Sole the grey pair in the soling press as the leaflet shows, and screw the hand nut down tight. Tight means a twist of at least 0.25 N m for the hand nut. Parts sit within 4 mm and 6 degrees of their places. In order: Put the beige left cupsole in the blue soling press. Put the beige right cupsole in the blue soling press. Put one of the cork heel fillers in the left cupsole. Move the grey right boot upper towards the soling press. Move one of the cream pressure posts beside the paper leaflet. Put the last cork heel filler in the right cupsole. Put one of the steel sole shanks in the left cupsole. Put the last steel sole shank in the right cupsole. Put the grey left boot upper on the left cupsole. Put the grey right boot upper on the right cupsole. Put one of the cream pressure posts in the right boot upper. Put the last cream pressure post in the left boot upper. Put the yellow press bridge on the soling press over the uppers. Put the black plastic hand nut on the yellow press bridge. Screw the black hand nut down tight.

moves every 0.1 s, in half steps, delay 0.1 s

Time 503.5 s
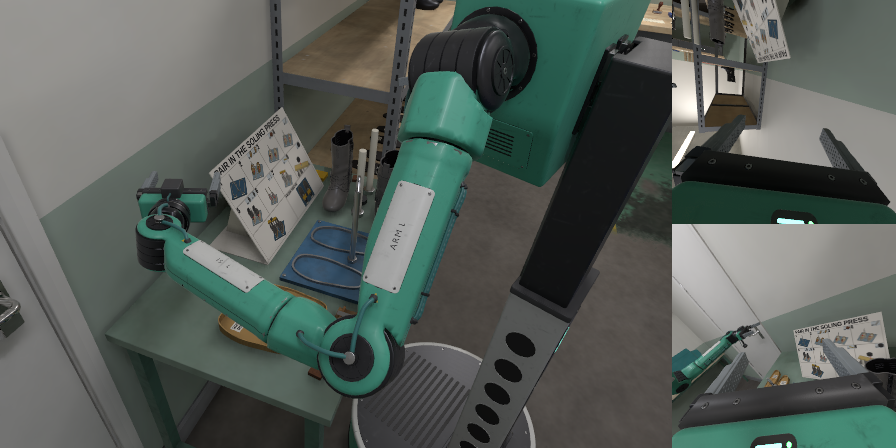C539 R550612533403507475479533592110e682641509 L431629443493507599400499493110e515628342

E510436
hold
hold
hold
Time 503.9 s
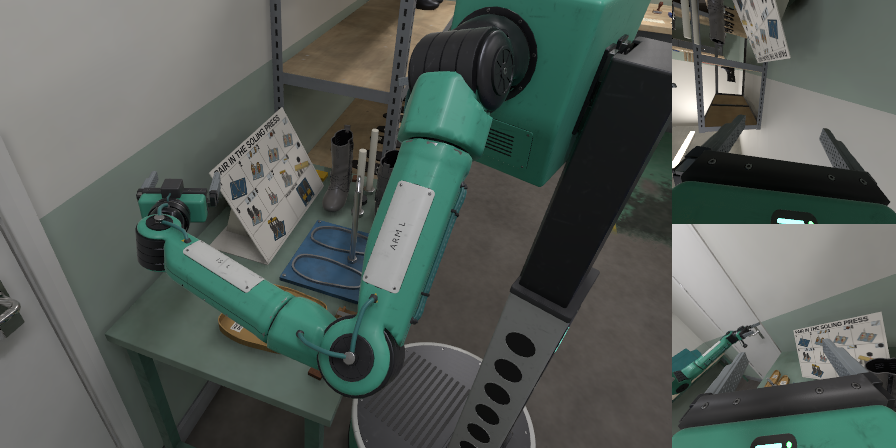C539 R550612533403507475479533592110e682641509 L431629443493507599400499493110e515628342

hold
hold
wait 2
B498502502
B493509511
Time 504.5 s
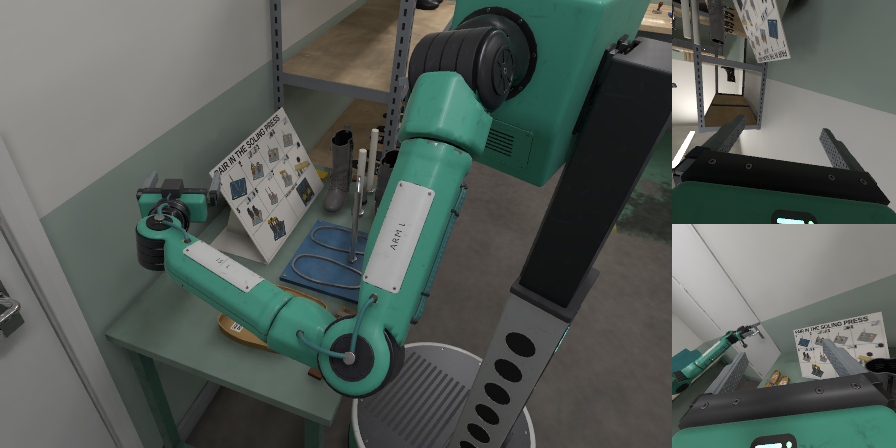C539 R550612533403507475479533592110e682641509 L431629443493507599400499493110e515628342

R502498496 B484519523
B475529534
B468537544
B463543551
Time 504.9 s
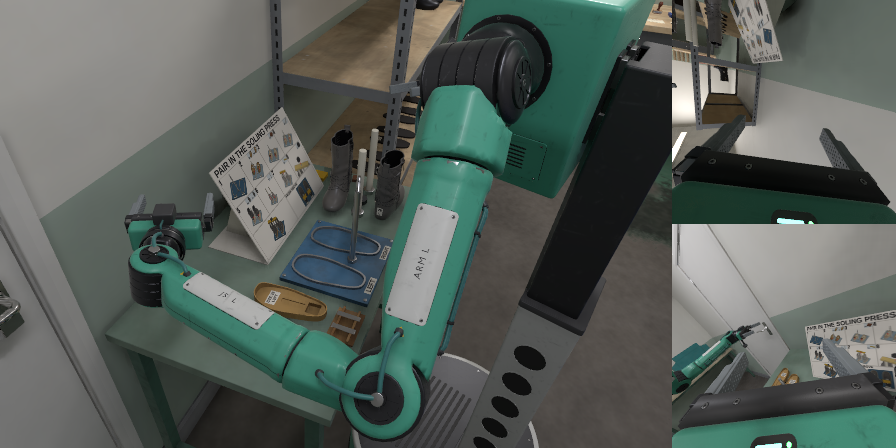C539 R543613517406507467471533590110e678640503 L432628418485507599401499485110e522628326

B459546555
B459546555
B462542552
L504496505 B467537546
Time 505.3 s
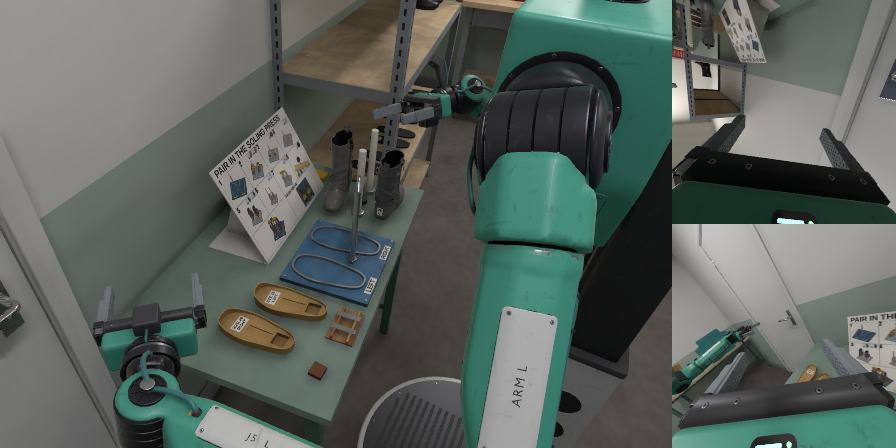C539 R532612479412507452457533584110e667640489 L439629363469507595405499469110e542628290

B474531537
B482522526
B491510513
hold
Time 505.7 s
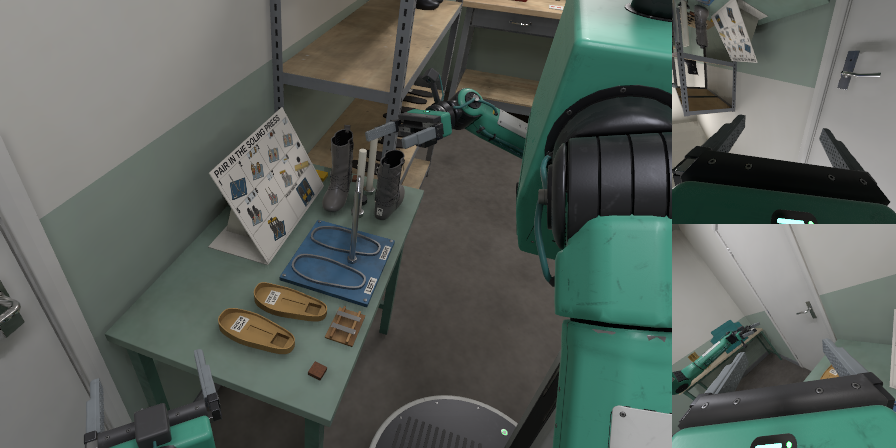C539 R529612456417507444449532580110e661640479 L448628332460506591409499460110e559628266

hold
hold
hold
hold
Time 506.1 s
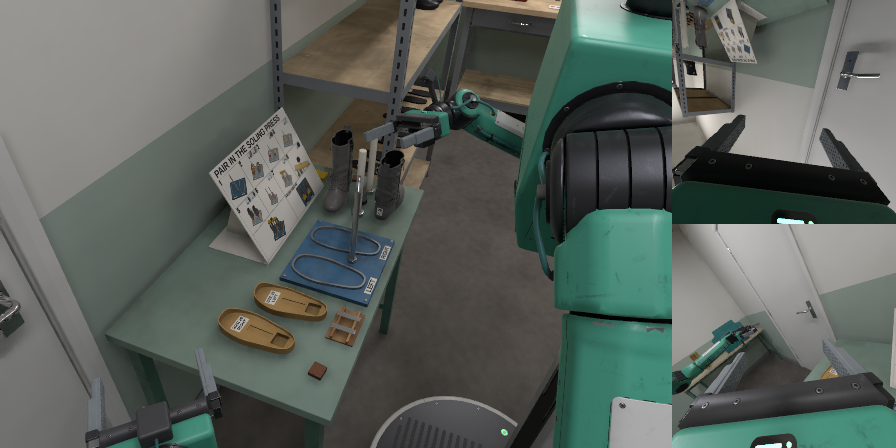C539 R529613458418507444449533579110e661640479 L447628333460507591409499460110e561628265

hold
hold
hold
L502498502
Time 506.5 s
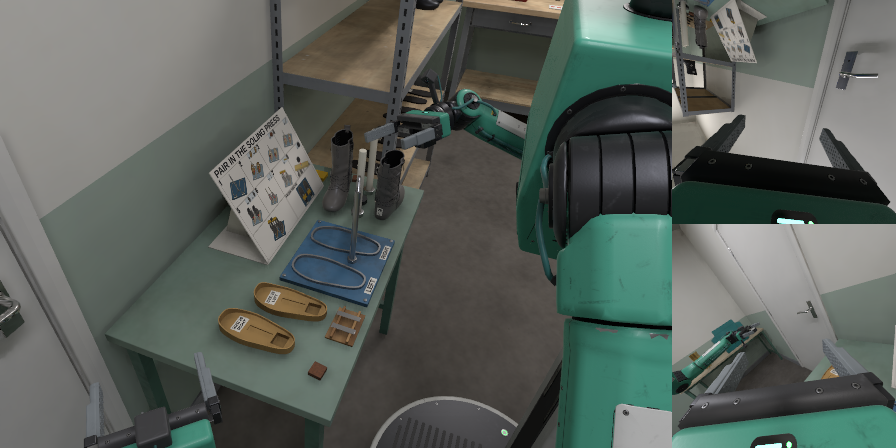C539 R529612457418507444449533579110e661641479 L447628332460507591409499459110e561628265

R504506499e500508500 L504506499e500508500
R504518499e500520500 L504518499e500520500
R504530499e500534500 L504530499e500534500
R502542502e500540500 L502540502e500542500
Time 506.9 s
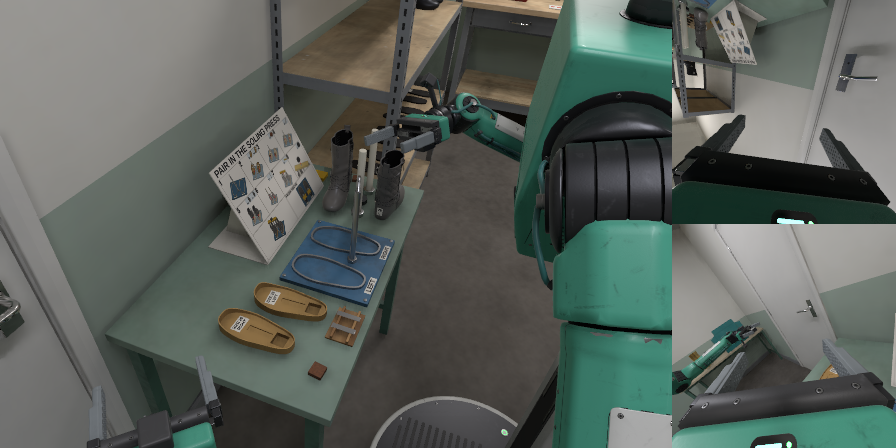C539 R529615457418507444449533579110e661642479 L447632332460507591409499460110e561630265

R502550502e503542495 L502548502e501546504
R502548502e503540495 L502546502e501544504
R504542499e502540498 L502540500e500540500
R504540499e500540500 L502538500e500540498
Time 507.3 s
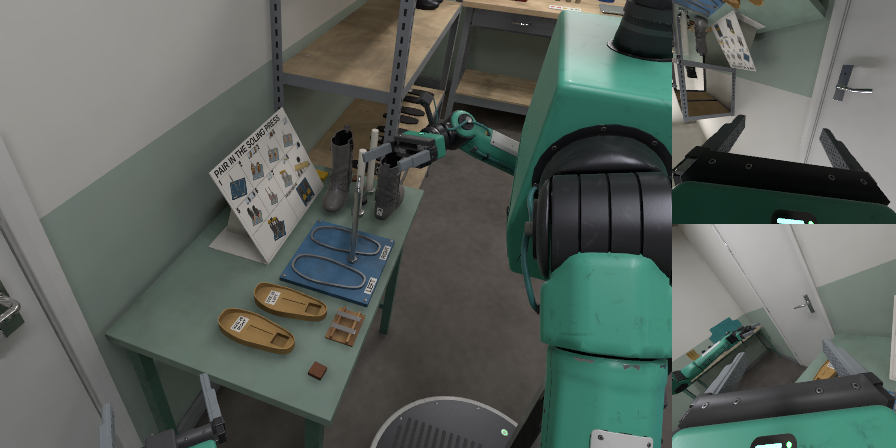C539 R529626457417507444449533579110e662651478 L447642333460507591409499460110e561640266

R504540501e500542502 L504538501e500540500
R502540502e498542502 L504540501e500542500
R502540502e498542500 L502540500e500542500
R502538502e500542500 L502538500e500542500
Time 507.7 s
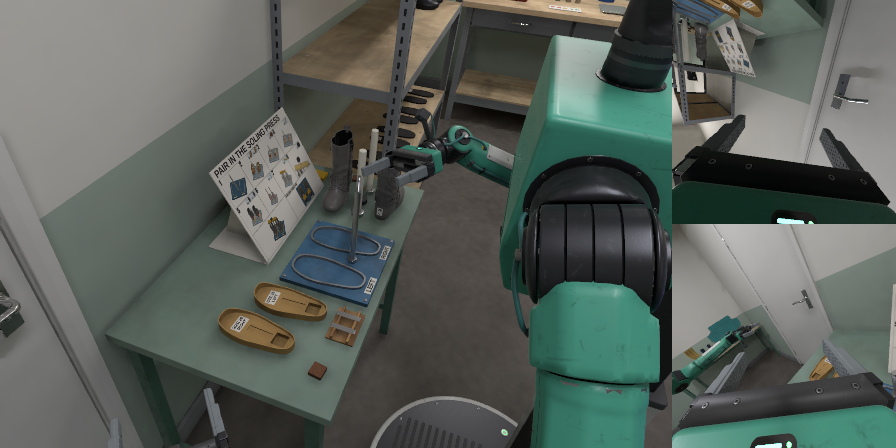C539 R529635457418507444449533579110e662660478 L447651333460507591409499460110e561649266

R502538502e500540500 L502536502e500540500
R504538499e500540502 L502536502e500538498
R504540499e500540500 L502540502e500540500
R502538502e500540500 L504538499e500540500
